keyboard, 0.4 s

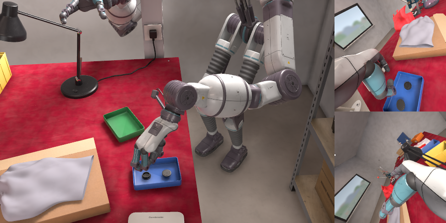R -313 567 1245, -1 10 -99, -100 1 1, 119, tips 21 -14 152, 30 130 154, 6 130 154. L -83 890 822, -7 99 -9, 61 11 78, 16, tips 24 -33 133, 26 -84 135, 8 -54 93. Camera 984, -2 63 78, 100 3 0

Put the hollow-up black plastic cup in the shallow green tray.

L> d3 f32 w6 i3 l3
